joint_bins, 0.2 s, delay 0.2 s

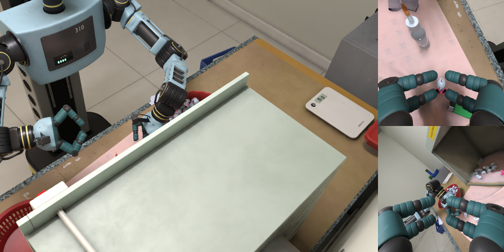R joints 24 31 14 116 101 -77 107, 486 -190 256, 42 90 -8, 56 -33 -76, 16, tips 19 -16 109, 19 16 109, -19 16 109, -19 -17 109. L joints 65 12 -52 75 -98 96 -146, 499 -28 49, -17 -46 -87, -94 34 0, 10, tips 19 13 108, 19 -13 108, -19 -14 109, -19 15 109. Torso joints 510. Camera 1097 -513 1062, -41 50 -76, 71 70 8

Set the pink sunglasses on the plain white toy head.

128 128 128 128 128 128 128 37 128 128 128 128 128 128 128 128 128 128 128 128 127 128 126 127 127 127 125 24 128 128 128 128 128 128 128 128 128 128 128 128 128
